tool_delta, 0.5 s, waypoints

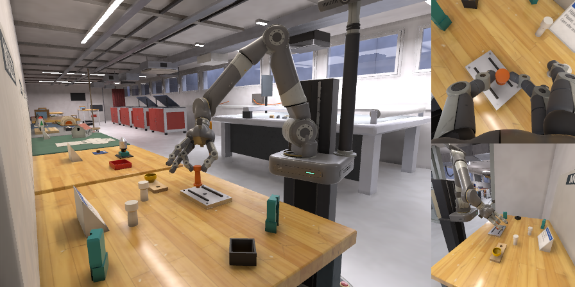R -72 234 891, -8 74 -66, -100 -4 8, 24, tips 0 -26 175, 30 98 175, 0 21 178, -30 98 175. Base. Camera 350, 0 17 99, 100 2 0

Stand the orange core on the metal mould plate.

R504472512501500500485t500509497i500498501m500485495r500498501 B500500500
